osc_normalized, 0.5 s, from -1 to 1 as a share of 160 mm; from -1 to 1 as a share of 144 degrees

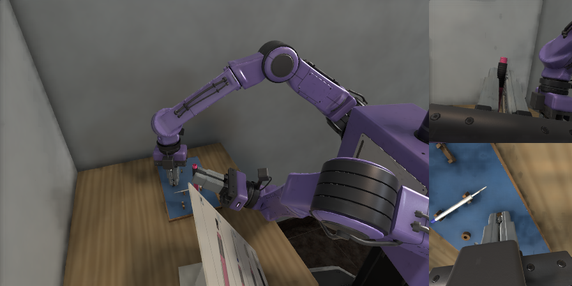R 603 -249 31, -1 0 -100, 99 -15 -1, 6. L 527 -95 172, 90 -14 42, -15 -99 0, 12. Base. Camera 536 384 585, -9 -83 -55, -99 11 -1

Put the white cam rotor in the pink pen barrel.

[-0.020, 0.046, 0.347, 0.000, 0.000, 0.000, 1.00, 0.000, 0.000, 0.000, 0.000, 0.000, 0.000, 0.99, 0.000, 0.000, 0.000]
